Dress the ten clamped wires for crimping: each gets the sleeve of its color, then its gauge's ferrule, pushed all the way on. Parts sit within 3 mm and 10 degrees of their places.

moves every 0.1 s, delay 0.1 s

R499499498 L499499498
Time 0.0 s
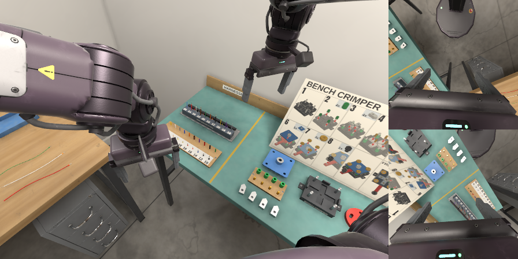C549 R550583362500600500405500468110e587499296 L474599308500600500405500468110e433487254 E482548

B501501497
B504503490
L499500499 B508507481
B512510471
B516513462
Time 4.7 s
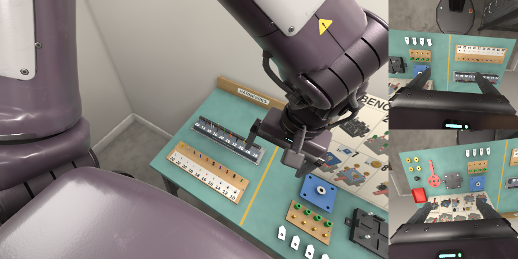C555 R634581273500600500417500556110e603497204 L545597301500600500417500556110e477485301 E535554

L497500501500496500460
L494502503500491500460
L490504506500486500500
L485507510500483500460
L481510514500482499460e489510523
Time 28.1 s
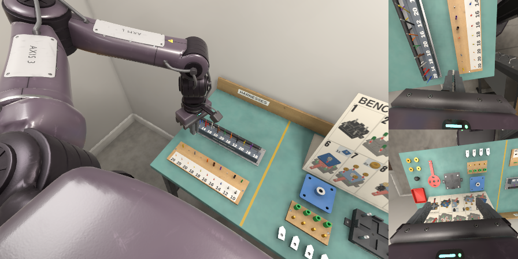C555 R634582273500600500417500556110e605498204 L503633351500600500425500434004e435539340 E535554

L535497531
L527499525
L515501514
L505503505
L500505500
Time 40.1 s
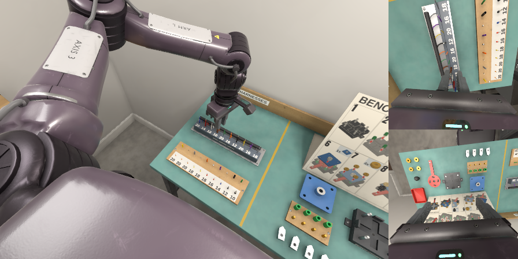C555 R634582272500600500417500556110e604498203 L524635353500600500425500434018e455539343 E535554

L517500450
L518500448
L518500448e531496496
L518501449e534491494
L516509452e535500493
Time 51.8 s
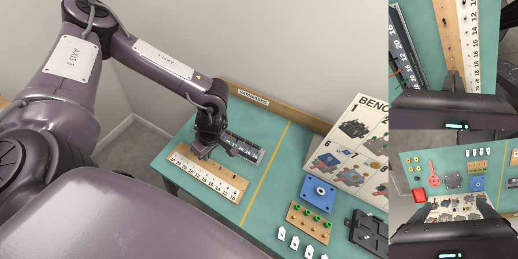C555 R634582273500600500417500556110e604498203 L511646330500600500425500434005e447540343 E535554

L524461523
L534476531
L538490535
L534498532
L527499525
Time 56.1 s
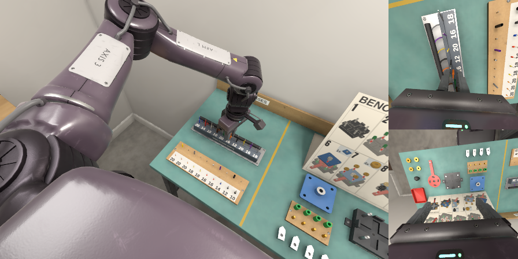C555 R634582272500600500417500556110e604498203 L533648351500600500425500434018e468543343 E535554

L499486500
L499475499
L499468497e495482499
L498474491e496485499
L499486482e499492499
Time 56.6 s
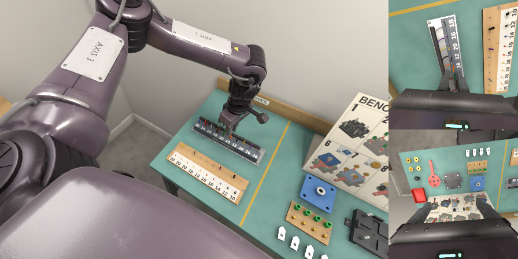C555 R634582272500600500417500556110e604498203 L533639350500600500425500434018e465538343 E535554

L500495468
L500498456
L499500450
L499502449
L499512452
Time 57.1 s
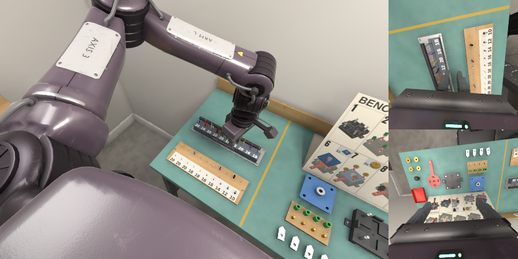C555 R634582272500600500417500556110e604498203 L533635332500600500425500434018e466536342 E535554

L500523458
L500535473
L499540488
L498530496
L498517499
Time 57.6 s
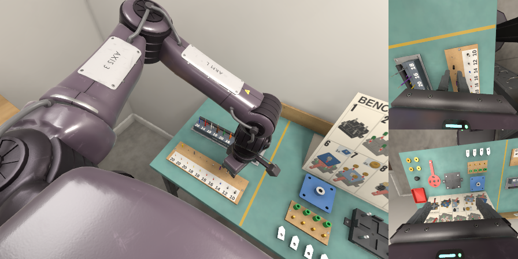C555 R634582273500600500417500556110e604498203 L534650314499600500425500434018e475546342 E535554

L499508500
L499503499
L498501499
hold
hold
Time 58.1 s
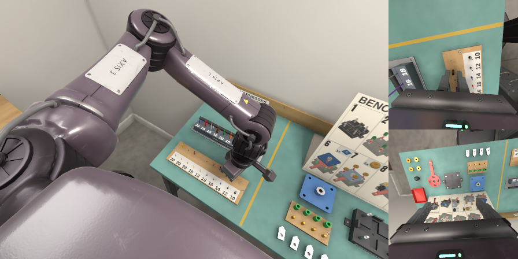C555 R634582273500600500417500556110e604498203 L534655314500600500425500434018e476549342 E535554

L499499500
L499499500500499499489
hold
L498500499500500500500
hold
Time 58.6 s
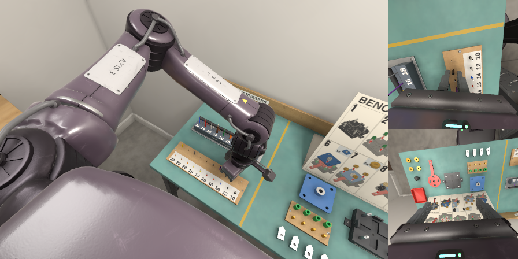C555 R634582273500600500417500556110e604498203 L534655314500600500425500433007e476549342 E535554

L499499500
hold
hold
hold
L498496500
L498490500
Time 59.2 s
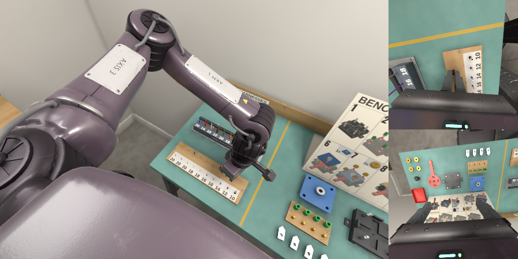C555 R634582273500600500417500556110e604498203 L534655314500600500425500434006e476549342 E535554

L499478500e498485500
L500466502
L501459511
L502459522
L504470535
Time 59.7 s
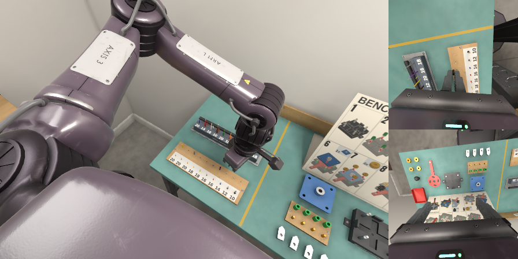C555 R634582273500600500417500556110e604498203 L535637319500600500425500434006e471538342 E535554

L505483544
L506493547
L507498546
L505499538
L503499527
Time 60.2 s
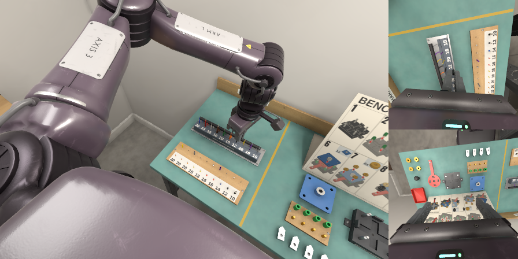C555 R634582273500600500417500556110e604498203 L538633341500600500425500434006e469536342 E535554

L501501514
L500503504
L499504500
L499505500
L499504500
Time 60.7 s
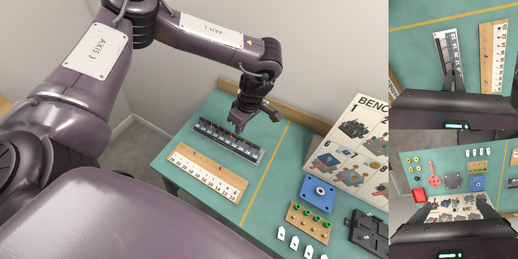C555 R634582272500600500417500556110e604498203 L539634347500600500425500434006e470537342 E535554

L498503499
L498501499
hold
hold
L499501500
L499503500
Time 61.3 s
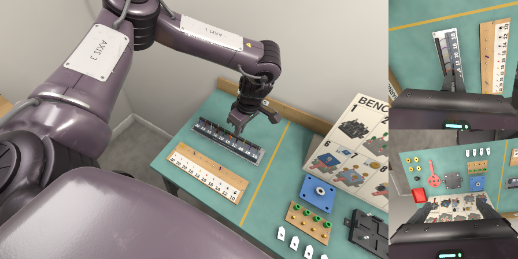C555 R634582272500600500417500556110e604498203 L539635347500600500425500434006e470537342 E535554

L499505500
L499505499
L498507499
L498509500
L499506500
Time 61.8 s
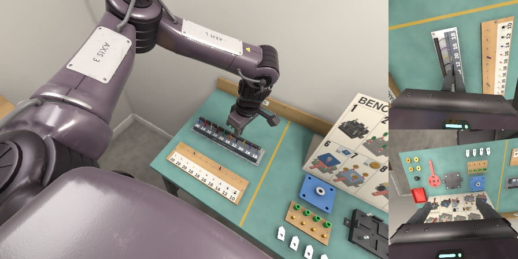C555 R634582272500600500417500556110e604498203 L539639347500600500425500434006e471539342 E535554

hold
hold
L498504499
L498508499
L498513499
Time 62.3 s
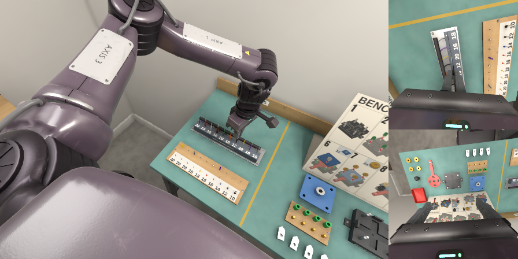C555 R634582272500600500417500556110e604498203 L539642347500600500425500434006e471541342 E535554

L499515500
L499513500
L499509499
L499506499
L499504499500500500511
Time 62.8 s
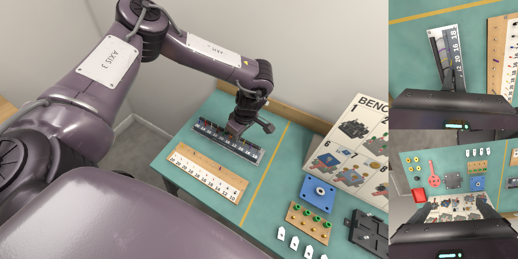C555 R634582272500600500417500556110e604498203 L539648347500600500425500434006e473544342 E535554

hold
hold
hold
hold
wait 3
L498493500
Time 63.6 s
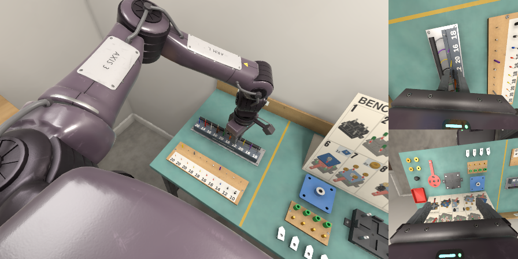C555 R634582272500600500417500556110e604498203 L539649347500600500425500434017e473544342 E535554

L498485500
L499474499
L497467499e494481499
L489474499e489484500
L478487499e481492502
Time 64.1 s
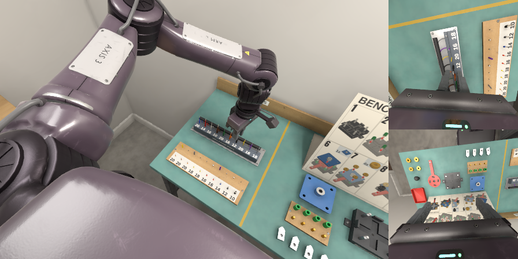C555 R633582272500600500417500556110e604498203 L538637347500600500425500434017e469537342 E535554

L464496499e470495503
L452499499e457498503
L446499498e452499500
L444500498
L446500497
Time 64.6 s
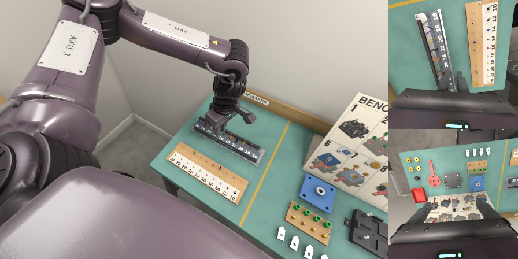C555 R634582272500600500417500556110e604498203 L515635346500600500425500434017e445535342 E535554

L447502497
L449510498
L455521498
L470534499e479521494
L485541499
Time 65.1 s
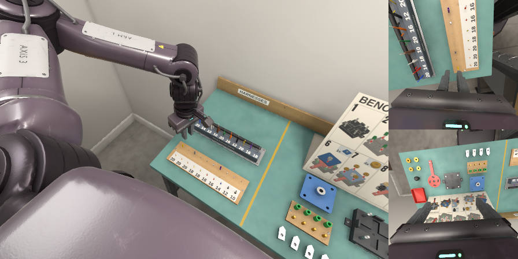C555 R634582273500600500417500556110e604498203 L491640345500600500425500434017e424540336 E535554

L494532499
L499518499
L500508499
L500504499
hold
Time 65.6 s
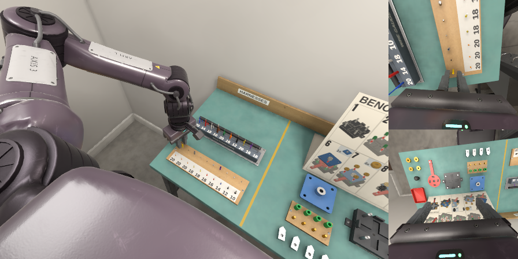C555 R634582273500600500417500556110e604498203 L487654345500600500425500434017e424546337 E535554

hold
hold
hold
hold
L500499499
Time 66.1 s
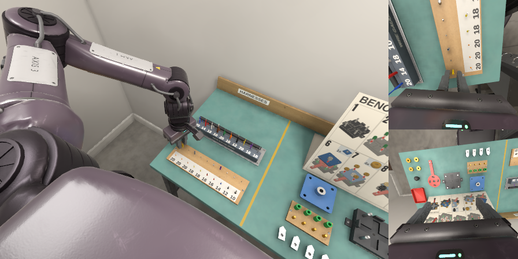C555 R634581273500600500417500556110e604498203 L487655345500600500425500434017e424546337 E535554

L500499498
hold
L500499499
hold
hold
L499499499500500500483
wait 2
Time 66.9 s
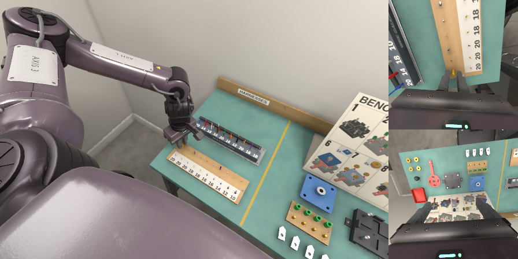C555 R634581273500600500417500556110e604498203 L487654344500600500425500434017e425546337 E535554

hold
hold
hold
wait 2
L500496499
L500489499
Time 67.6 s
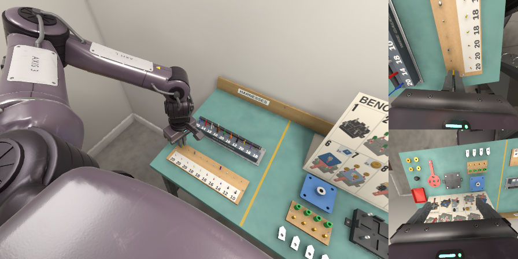C555 R634581273500600500417500556110e604498203 L487654344500600500425500434004e424546337 E535554

L500476499
L503464499
L514458499
L525459498
L538471497
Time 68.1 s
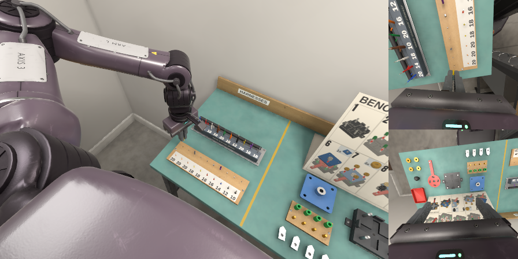C555 R634581273500600500417500556110e604498203 L490640345500600500425500434004e423542336 E535554

L547484497
L550494497
L550498497
L549499497
L549499496e552494502
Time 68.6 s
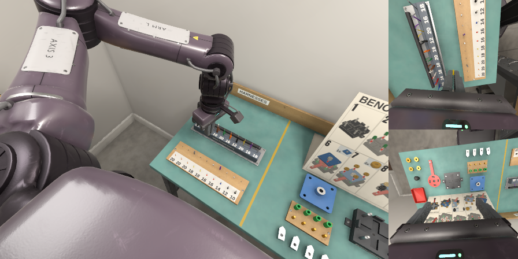C555 R634582273500600500417500556110e604498203 L517632343499600500425499434004e451537343 E535554

L549499497e554490497
L547499498e550494494
L540500498
L529500498
L515502499
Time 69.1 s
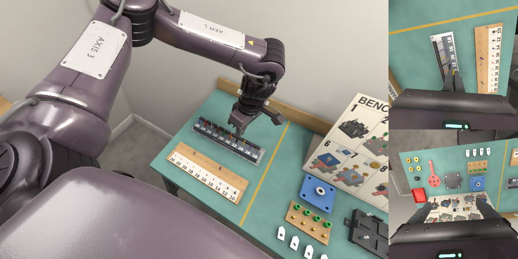C555 R634582272500600500417500556110e604498203 L542632343499600500425499434004e474536341 E535554

L504503500
L499504500
L498505500
L499505500
L499503500
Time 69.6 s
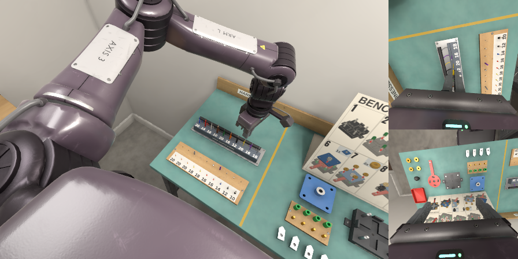C555 R634582272500600500417500556110e604498203 L545635343500600500425500434004e477537340 E535554

hold
L498500499
hold
hold
hold
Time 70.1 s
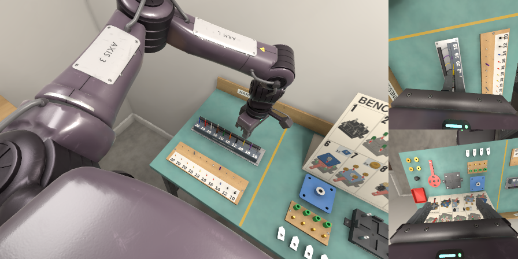C555 R634582272500600500417500556110e604498203 L545635343500600500425500434004e476537340 E535554

hold
L498500500
L497500500
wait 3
L498501500
L498502500
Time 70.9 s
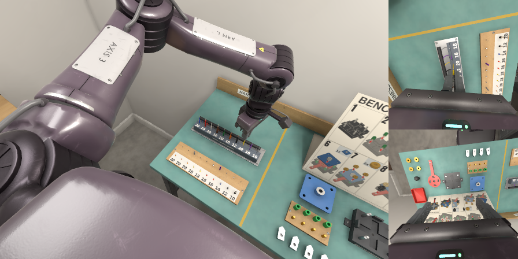C555 R634582272500600500417500556110e604498203 L545636343500600500425500434004e476538340 E535554

L498504500
L499505499
L499507499
L499507500
L499505500
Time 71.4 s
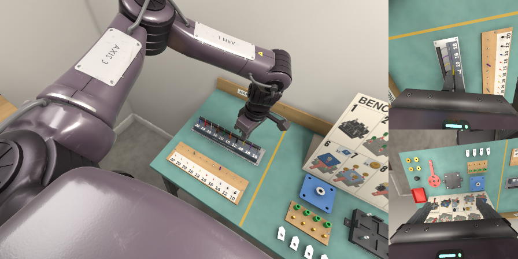C555 R634582272500600500417500556110e604498203 L544639343499600500425499434004e477539341 E535554

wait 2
L498499499
hold
L498503499
L499508499
L499513500
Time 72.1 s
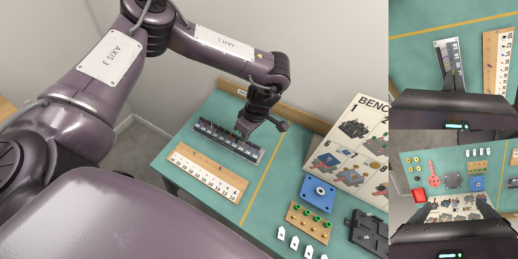C555 R634582272500600500417500556110e604498203 L545641343500600500425500434004e477541341 E535554

L499514500
L498513500
L498510499
L498506499
L499504500500500499513
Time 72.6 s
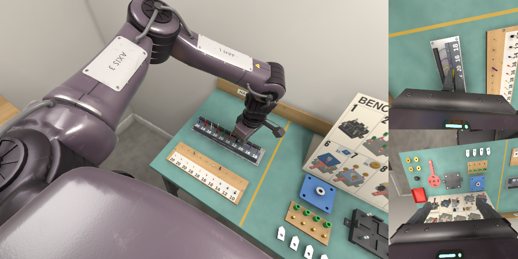C555 R634582272500600500417500556110e604498203 L545648343500600500425500434004e478544340 E535554

hold
hold
hold
hold
hold
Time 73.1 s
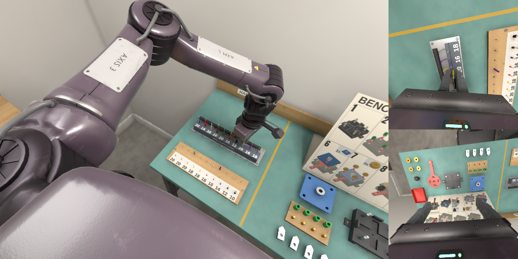C555 R634582272500600500417500556110e604498203 L545649343500600500425500434017e478545341 E535554

L498499499
hold
hold
hold
L499493500
L499484500
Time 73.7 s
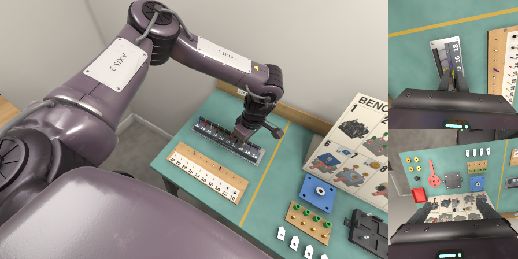C555 R634582272500600500417500556110e604498203 L545649343500600500425500434017e478545341 E535554

L498473499
L496468497
L489475491
L480488483
L470496474
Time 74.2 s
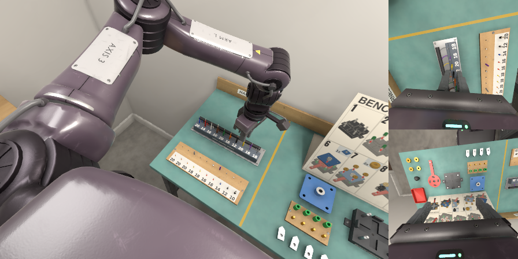C555 R634582272500600500417500556110e604498203 L543636341500600500425500434017e474538341 E535554

L463501466
L461509464
L464520467
L475534478e495515502
L488541489
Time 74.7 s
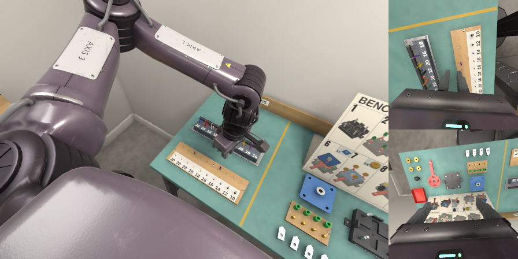C555 R634582273500600500417500556110e604498203 L525640324501600500425501434017e461540344 E535554

L495533496
L498520499
L499509499
L499504499
hold
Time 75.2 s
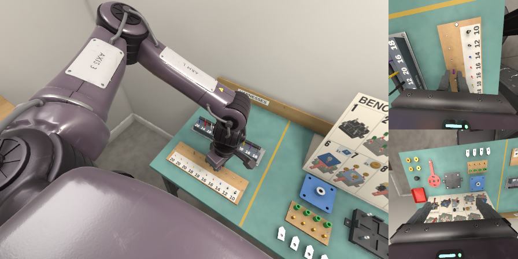C555 R634582273500600500417500556110e604498203 L522654321500600500425500434017e462547344 E535554

hold
hold
hold
hold
L499499499500500500483
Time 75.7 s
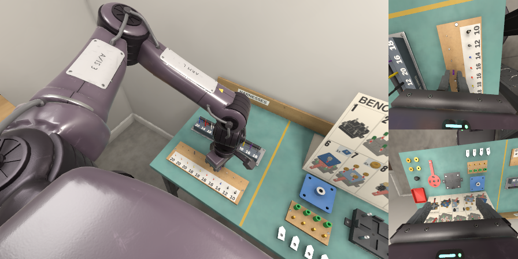C555 R634582273500600500417500556110e604498203 L522655322500600500425500434017e462547344 E535554

hold
hold
hold
hold
hold
hold
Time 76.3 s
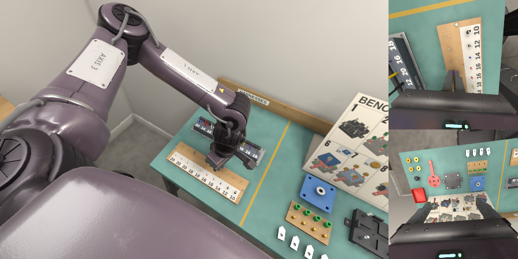C555 R634582273500600500417500556110e604498203 L522655321500600500425500434004e463547344 E535554

hold
L498496500
L498490500
L499478500
L502466501
L509459505
L518459511
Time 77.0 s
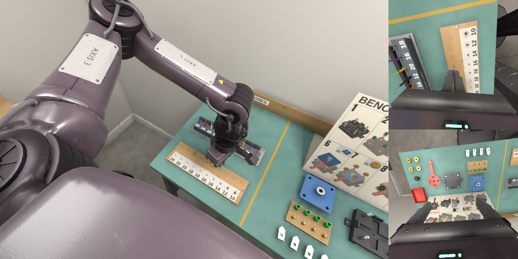C555 R634582273500600500417500556110e604498203 L523643322501600500425500434004e460540343 E535554

L529470518
L537483522
L541492524
L539497523
L532499519
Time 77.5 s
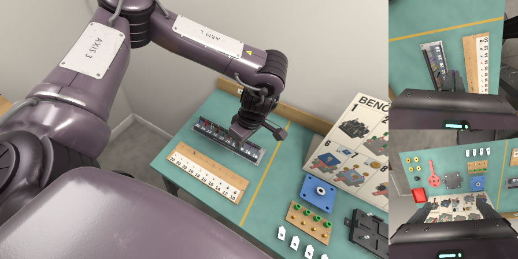C555 R634582273500600500417500556110e604498203 L539632332500600499425499434004e471536342 E535554

L523500514
L511501508
L503503503
L499505500
L498506500
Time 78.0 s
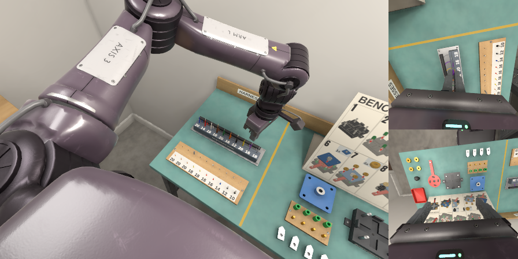C555 R633582272500600500417500556110e604498203 L550633339500600500425500434004e480537339 E535554

L498505500
L499503500
L499501499
hold
hold
